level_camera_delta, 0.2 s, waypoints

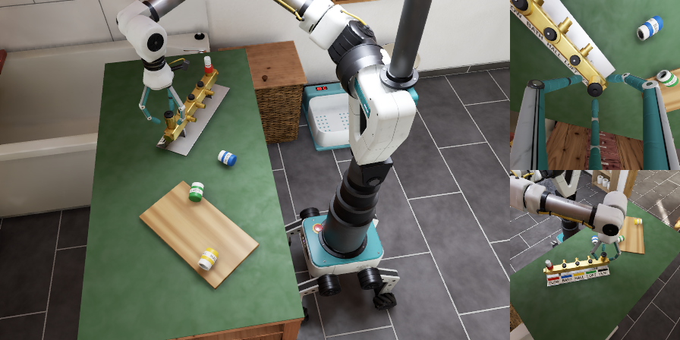R -276 899 856, 0 100 1, -7 1 -100, 59, tips 0 -36 200, 31 18 200, -31 18 200. Base. Camera 1891, -1 81 59, 100 1 0

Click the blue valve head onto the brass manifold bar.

R500488500500500500501t500500500i501499500m500500500 B500500500
